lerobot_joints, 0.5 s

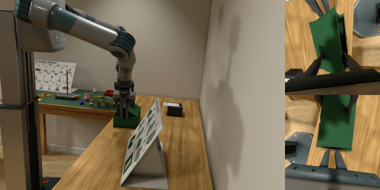R joints 75 6 -125 92 65 -41 15, 485 74 85, 2 25 -97, 100 -8 0, 20. L joints 75 43 -125 113 46 -55 -3, 489 241 109, 17 -2 -99, -98 7 -17, 84. Torso joints 916. Base. Camera 570 -1349 610, 1 97 -26, 100 0 6
{"right_j1.pos": 74.6, "right_j2.pos": 6.4, "right_j3.pos": -125.4, "right_j4.pos": 91.9, "right_j5.pos": 65.1, "right_j6.pos": -41.1, "right_j7.pos": 14.7, "right_grip.pos": 16, "left_j1.pos": 75.3, "left_j2.pos": 42.5, "left_j3.pos": -124.6, "left_j4.pos": 113.2, "left_j5.pos": 45.7, "left_j6.pos": -54.6, "left_j7.pos": -3.1, "left_grip.pos": 65, "t1.pos": 916.1, "forward.pos": 0.0, "left.pos": 0.0, "turn_left.pos": 0.0}

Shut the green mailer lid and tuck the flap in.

{"right_j1.pos": 74.3, "right_j2.pos": 6.0, "right_j3.pos": -125.7, "right_j4.pos": 91.4, "right_j5.pos": 65.0, "right_j6.pos": -41.4, "right_j7.pos": 14.9, "right_grip.pos": 16, "left_j1.pos": 75.6, "left_j2.pos": 41.6, "left_j3.pos": -125.4, "left_j4.pos": 111.9, "left_j5.pos": 50.6, "left_j6.pos": -54.0, "left_j7.pos": -5.8, "left_grip.pos": 64, "t1.pos": 915.3, "forward.pos": -0.2, "left.pos": 0.1, "turn_left.pos": 0.0}
